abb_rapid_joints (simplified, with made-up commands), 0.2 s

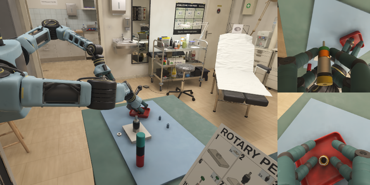R joints 81 11 -106 69 -127 41 -35, 637 32 900, 58 27 -77, 43 -90 0, 29, tips 19 -23 131, 19 23 131, -19 21 131, -19 -21 131. L joints 121 49 -127 113 -62 43 62, 469 99 1033, 13 -49 -86, 97 26 0, 16, tips 19 16 131, 19 -16 130, -19 -6 130, -19 6 130. Torso joints 741. Base. Camera 221 -753 1407, 41 81 -41, 89 -45 2
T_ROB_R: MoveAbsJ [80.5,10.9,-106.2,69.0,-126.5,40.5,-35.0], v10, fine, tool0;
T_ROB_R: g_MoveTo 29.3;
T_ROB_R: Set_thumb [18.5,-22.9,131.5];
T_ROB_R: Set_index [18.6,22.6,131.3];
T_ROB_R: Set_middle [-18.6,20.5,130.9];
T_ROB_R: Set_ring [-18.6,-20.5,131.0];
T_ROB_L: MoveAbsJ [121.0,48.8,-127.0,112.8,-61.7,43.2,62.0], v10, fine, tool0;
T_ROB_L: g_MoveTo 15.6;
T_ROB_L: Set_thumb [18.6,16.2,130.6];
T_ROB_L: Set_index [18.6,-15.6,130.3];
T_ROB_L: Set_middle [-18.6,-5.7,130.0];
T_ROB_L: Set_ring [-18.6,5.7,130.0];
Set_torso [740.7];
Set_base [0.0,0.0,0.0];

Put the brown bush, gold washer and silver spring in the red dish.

T_ROB_R: MoveAbsJ [80.9,11.0,-106.0,69.2,-126.2,40.8,-35.2], v10, fine, tool0;
T_ROB_R: g_MoveTo 28.6;
T_ROB_R: Set_thumb [18.5,-21.8,131.5];
T_ROB_R: Set_index [18.6,23.1,131.2];
T_ROB_R: Set_middle [-18.6,24.9,131.8];
T_ROB_R: Set_ring [-18.6,-24.2,131.9];
T_ROB_L: MoveAbsJ [121.0,48.8,-127.0,112.7,-61.7,43.3,62.0], v10, fine, tool0;
T_ROB_L: g_MoveTo 0.9;
T_ROB_L: Set_thumb [18.6,8.0,127.5];
T_ROB_L: Set_index [18.6,-3.5,125.3];
T_ROB_L: Set_middle [-18.6,4.3,125.2];
T_ROB_L: Set_ring [-18.6,-4.2,125.1];
